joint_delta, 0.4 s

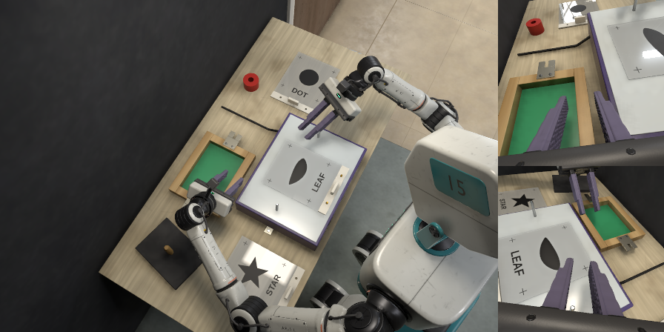R joints 43 36 -21 104 -96 87 -30, 508 -115 159, 22 72 -66, 96 -30 0, 26. L joints 51 31 -32 73 -92 80 -56, 596 128 78, 18 -74 -65, -97 -23 0, 44. Torso joints 281. Base. Camera 173 429 1377, 29 -26 -92, -73 -68 -4

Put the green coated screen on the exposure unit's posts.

R532484482444383428599500 L472486491468497469458500 B500500500
